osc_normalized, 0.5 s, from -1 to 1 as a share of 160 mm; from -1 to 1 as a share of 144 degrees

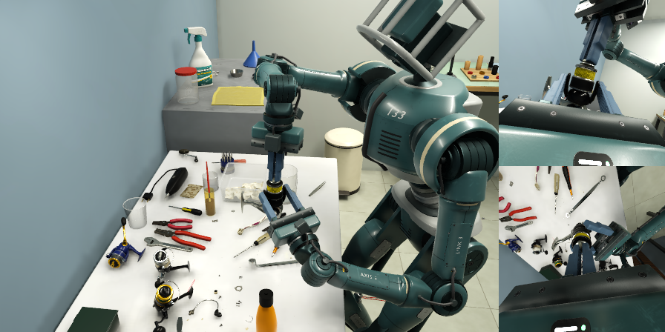R 426 71 1059, 8 7 -99, -83 56 -3, 4. L 426 73 1007, 22 -87 45, -97 -22 6, 56. Base. Camera 691 967 1609, -19 -85 -49, -97 23 -2

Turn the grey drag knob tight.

[0.011, -0.007, 0.000, -0.030, 0.018, -0.002, 1.00, 0.000, 0.000, 0.000, 0.000, 0.000, 0.000, 0.16, 0.000, 0.000, 0.000]
